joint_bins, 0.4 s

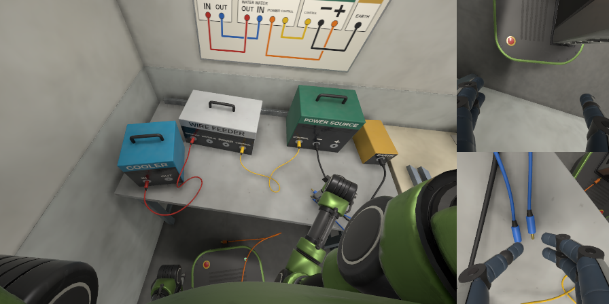R joints 41 -18 123 -7 -65 -161, 333 -441 935, 8 4 -100, -55 84 -1, 24, tips 0 -21 145, 12 20 147, -12 20 147. L joints -11 -35 80 7 -85 8, 36 215 653, -1 0 -100, -100 0 1, 126, tips 0 75 145, 12 -74 147, -12 -74 147. Torso joints 729. Base. Head -7 57. Camera 99 -9 1722, 54 -6 -84, -12 -99 0

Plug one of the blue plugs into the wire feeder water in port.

133 128 127 133 130 121 50 128 128 128 128 128 128 128 128 128 128 128 128 128 128 128 255 128 128 128 128 128 128 128 128 128 128 128 128 128 128 128
